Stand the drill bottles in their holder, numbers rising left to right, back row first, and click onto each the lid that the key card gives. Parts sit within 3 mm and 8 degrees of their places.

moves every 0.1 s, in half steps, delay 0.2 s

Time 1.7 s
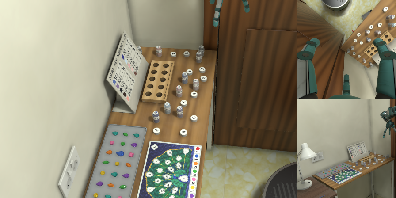C547 R554737575500600500400500503148t500416653i573542653m427542653e582667529

hold
R488506498498490506500t500506500i495497500m505497500e502520492
R468516495498476514500t500512500i490494500m510494500
R454526486499462518500t500511500i490494500m510494500
R449530476499454518500t500509500i491495500m509495500
R448534464499450518500t500506500i491495500m509495500
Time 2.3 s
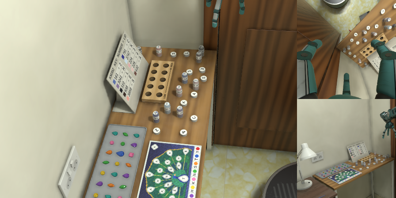C547 R548740573492600498401491487131t500426653i564537653m436537653e583675526

R450536452499446516500t500505500i491495500m509495500
R455538441500442515500t500505500i491495500m509495500
R462536432500440513500t500507500i491495500m509495500
R473536423503440509500t500508500i491495500m509495500
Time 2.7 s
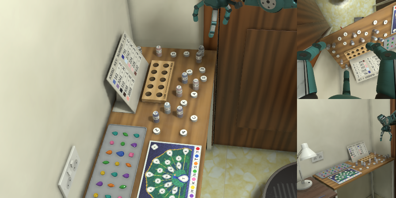C547 R539746565483598492413481454112t500433653i555531653m445532653e583686520

R482534415504438507500t500508500i490494500m510494500
R491532412505438506500t500508500i490494500m510494500
R500528410505440504500t500508500i490494500m510494500
R510526411506440500500t500508500i490494500m510494500
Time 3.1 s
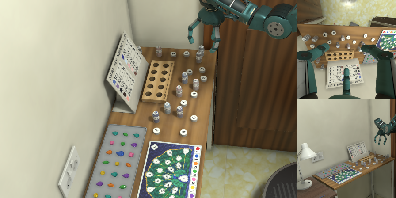C547 R533754548481597486445478420089t500442653i544525653m456525653e587702507

R518524411508440500500t500509500i489494500m511494500
R526520412509442498500t500512500i489494500m511494500
R533514412509442497500t500512500i495497500m505497500
R540508416511442497500t500513500i495497500m505497500
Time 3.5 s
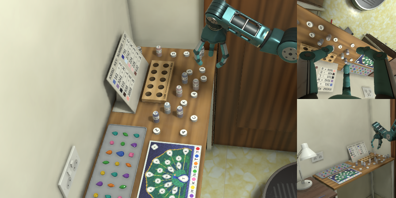C547 R537760526489598485491484402060t500455653i530517653m470517653e599719490

R545506420511444497500t500513500i496498500m504498500
R548500429511446497500t500511497i484491494m516491494
R548496437511450497500t500502499i498499499m502499499
R545492447513456498500t500501500
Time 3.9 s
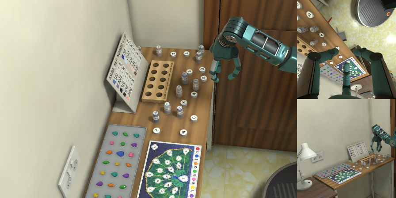C547 R547761508497600491533493406037t500471652i522513652m478513652e613727478

R542490456513462498500
R529492471509474498500
R512498487502488499500
hold
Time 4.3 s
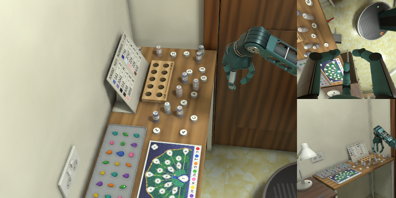C547 R556759499499600501558501418038t500472652i523513652m477513652e624731473

hold
hold
hold
B500500499
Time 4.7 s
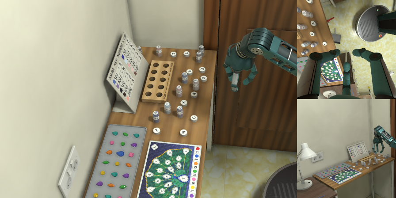C547 R556759499500600500559500419039t500472652i524514652m476514652e624731473

B503500492
B509500480
B515500466
R495502503 B520499453
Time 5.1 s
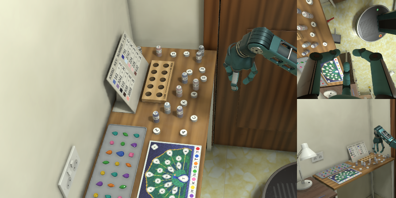C547 R556759500500600500557500418039t500472652i524514652m476514652e624731473

B525499443
R499500504 B529498436
B531498430
B532498426
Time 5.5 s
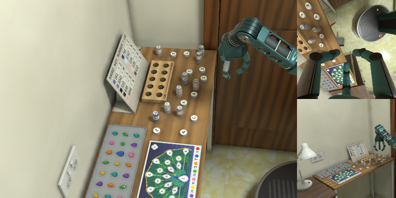C547 R552759520500600500542500409039t500472652i524514652m476514652e614731481

B533498425
B532498426
B530498430
B528498436
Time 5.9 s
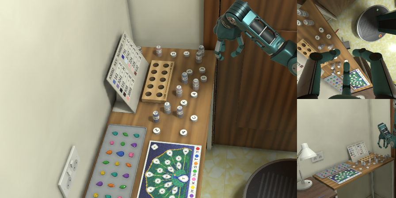C547 R552759545500600500521500402039t500472652i524514652m476514652e604731493

B524498445
B519499457
B514499469
R501500496 B509499481
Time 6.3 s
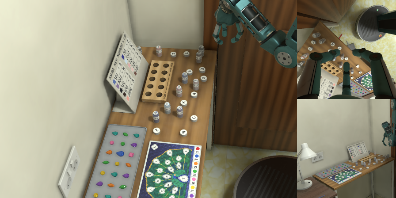C547 R556759564500600500504500400039t500472652i524514652m476514652e598731504

B505499494
B511499504
R501498498 B524500511
B539500518
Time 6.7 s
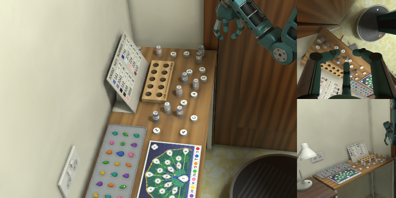C547 R556759568500600500500500400039t500472652i524514652m476514652e596731507

B550501522
R487506509 B556501523
B556501522
B550501520
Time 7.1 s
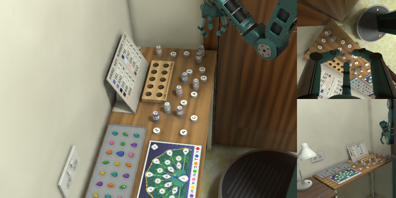C547 R534759576500600500506500400039t500472652i524514652m476514652e578731517

B540500517
R508496494 B526500511
B511500506
hold
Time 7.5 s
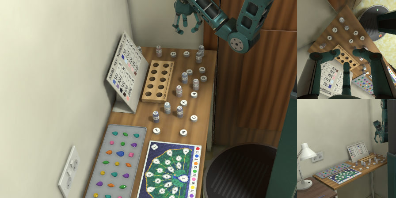C547 R515760583500600500511500401039t500472652i524514652m476514652e562731526

hold
hold
hold
hold
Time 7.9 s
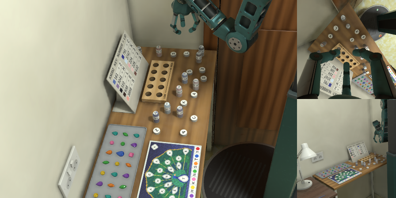C547 R515759582500600500511500401039t500472652i524514652m476514652e562731526

hold
hold
hold
R501502477500492500500
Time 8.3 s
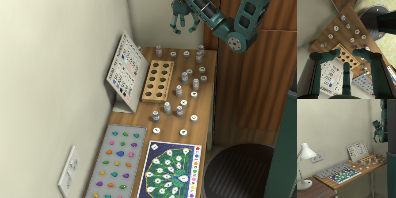C547 R515759582500600500511500401039t500472652i524514652m476514652e562731526

R496506457500484500500
R492520441500478500500
R491536433500474500500
R492556435499474502500
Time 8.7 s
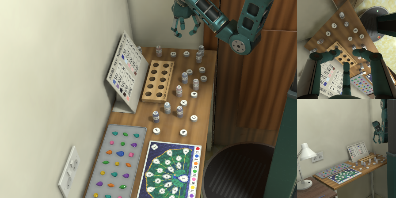C547 R514761574500600500521500402039t500472652i524514652m476514652e566732521

R494572444499478502500
R496586457500484500500
R498590472500488500500
R498588485498492501500
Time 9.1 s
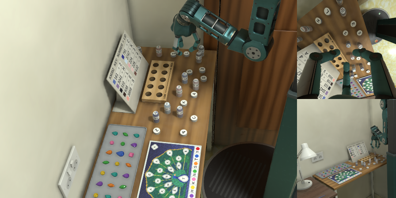C547 R513776562500600501537501407039t500472652i524514652m476514652e576732514

R498580491498496501500
R497564495
R499548498502498501500
R500526500
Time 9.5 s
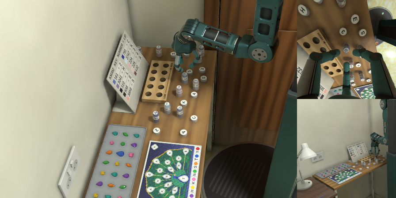C547 R513794560500600499541499409039t500472652i524514652m476514652e578732513

hold
hold
hold
R500518500
R500538500t500503500i499499500m501499500
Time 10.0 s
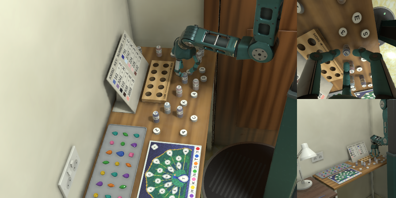C547 R512797560500600500542500409039t500472652i524514652m476514652e578732513

R500540500t500505500i497498500m503498500
R500532500
Rt500505500i497498500m503498500
R500502500t500505500i497498500m503498500
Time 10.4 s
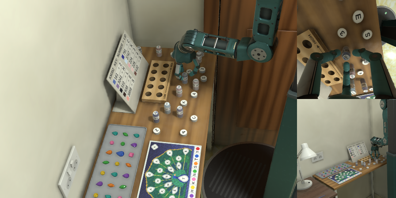C547 R513804560500600500541500409034t500476652i522513652m478513652e577732514

Rt500505500i497498500m503498500
Rt500505500i497498500m503498500
R500498500t500505500i497498500m503498500
R500492500t500501500i499500500m501500500
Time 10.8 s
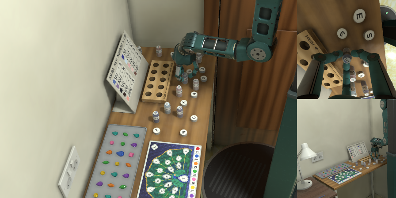C547 R513805560500600500541500409025t500481652i519511652m481511652e577732514

R500472500t500504497i494497497m506497497
R495452496t500508495i489494494m511494494
R469446485t500511494i487492493m513492493
R442452472498496499500t500510496
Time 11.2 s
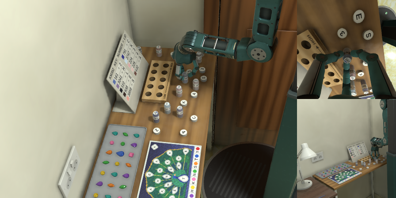C547 R512801560500600500541500409023t500483652i518510652m482510652e578732513

R417470463
R404488457500498500500
R401498454
R401500454
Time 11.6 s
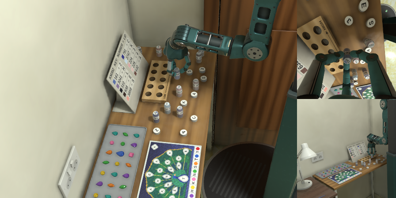C547 R499792553500600500543500410021t500484652i517510651m483510651e567732517

R407500455498502501500
R416502460499504502500
R445518473500504500500
R474532488
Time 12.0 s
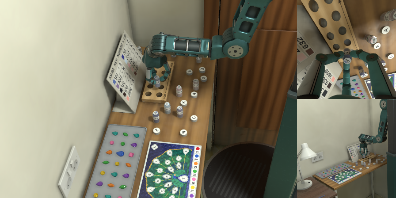C547 R478792543500600500542500409021t500484652i517510651m483510651e549728518

R492526498
hold
hold
hold
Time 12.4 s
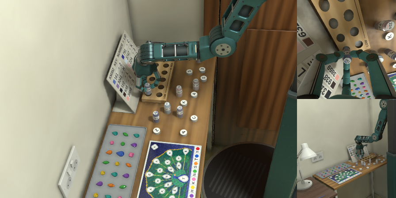C547 R472797540500600500541500409021t500484652i517510651m483510651e544727518

R499504502
R499510502
R499516502
R499520502t500507497i491495496m509495496
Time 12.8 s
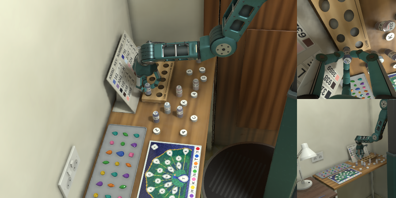C547 R472798541500600500541500409021t500484652i517510651m483510651e544727518

R500520500t500502499i497498499m503498499
R500520500t500499500i501500500m499500500
R500512500t500499500i501501500m499501500
Rt500498500i501501500m499501500
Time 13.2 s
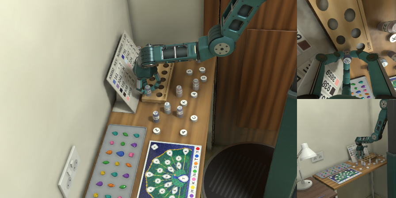C547 R472802541500600500541500409022t500483652i518510652m482510652e542726518

Rt500498500i502501500m498501500
Rt500496500i503502500m497502500
Rt500496500
Rt500496500i501501500m499501500
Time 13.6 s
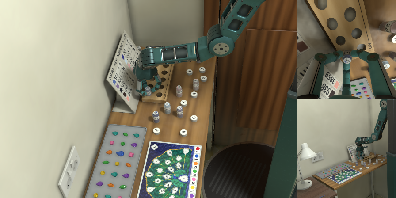C547 R472803541500600500541500409027t500480652i520511652m480511652e542726518

R500496500t500497500
R500476500
R504456499500504500500t500496500i503501500m498501500
R521456498500514500500
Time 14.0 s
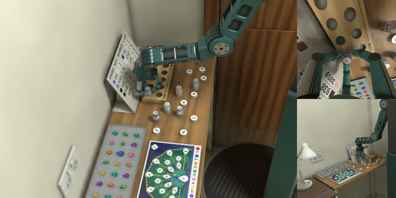C547 R472802541500600500541500409033t500476652i521512652m478512652e543726518

R540470499500526500500i502501501m498501501
R552486501500532500500
R554496500500536500500
R554500500500538500500
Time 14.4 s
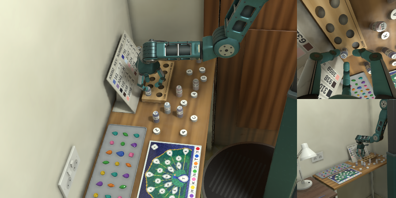C547 R478794541499600500529500404039t500472652i524514652m477514652e550729517

R554502500500536500500
R554502500499536498500
R554500500499536498500
R552500499500536500500
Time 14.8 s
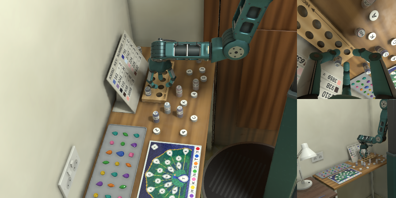C547 R490794541499600500501500400039t500472652i524514653m476514653e557730517

R552502499500536500500
R544510499501530498500
R534518500501524498500
R519516499499514498500
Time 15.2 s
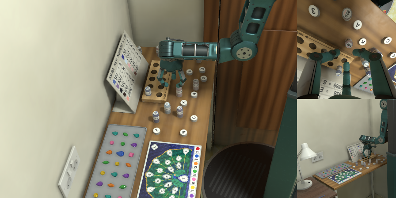C547 R502795541499600500474500403039t500472652i524514653m476514653e564732516

hold
R498500499500500500500
hold
R500502500
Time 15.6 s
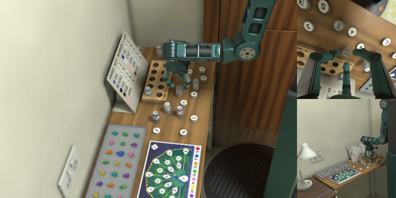C547 R505797540500600500466500406039t500472652i524514653m476514653e564732516

R500518500
R499534502t500503500i497498500m503498500
R499538502t500505500i495497500m505497500
R498532499t500505500i495497500m505497500
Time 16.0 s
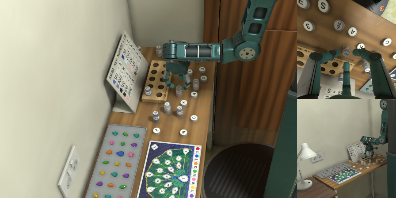C547 R505800540500600500466500406039t500472652i524514653m476514653e564732516

R500518500t500505500i495497500m505497500
R500504500t500505500i495497500m505497500
Rt500505500i495497499m505497499
R500498500t500502500i499499499m503498499
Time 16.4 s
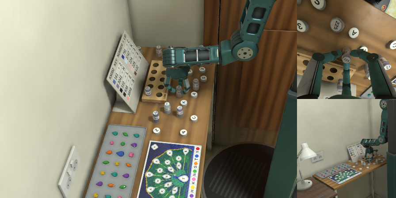C547 R505805541500600500466500406026t500478652i518510653m482510653e563731516

R500496500t500504498i494496497m506496497
R500492500t500508496i489493494m511493494
R500472500t500511495i485491492m515491492
R495452503
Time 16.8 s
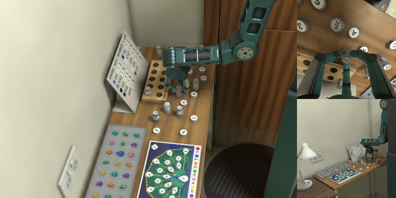C547 R505804541500600500466500406022t500480653i517510653m484509653e563731516

R472446510
R441450522t500510495
R416470531
R402490535
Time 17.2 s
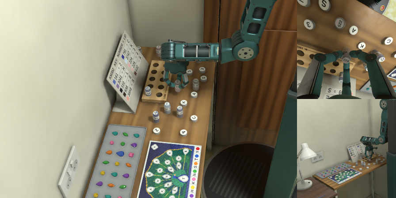C547 R501795542500600500466500406021t500481652i516509652m484509652e558731517

R400498535
R411502532
R444518521
R476532510
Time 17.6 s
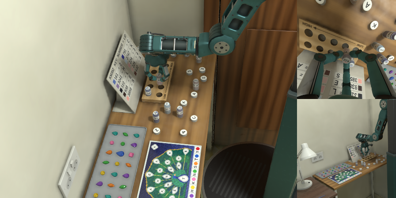C547 R480792550500600500466500406021t500481652i516509652m484509652e536723522

R496526501
hold
hold
hold
